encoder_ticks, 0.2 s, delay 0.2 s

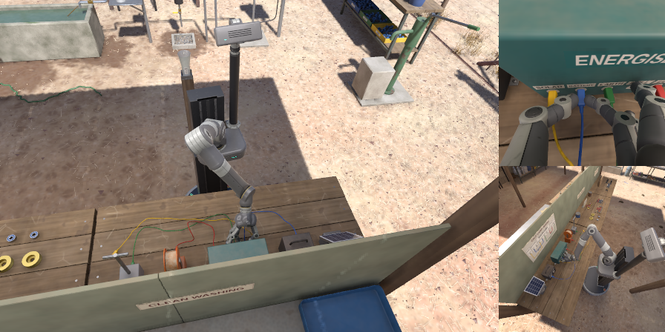R joints 30 48 43 128 62 -57 58, 640 13 65, 66 -19 -73, -25 -97 2, 8, tips 0 -18 175, 30 94 176, 0 14 177, -30 94 176. Torso joints 844. Camera 1230 -258 1554, -57 24 -79, 32 94 6
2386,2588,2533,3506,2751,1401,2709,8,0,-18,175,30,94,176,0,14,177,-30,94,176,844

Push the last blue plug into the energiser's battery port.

2369,2600,2525,3482,2772,1387,2717,0,0,13,158,30,95,176,0,-32,147,-30,95,176,844
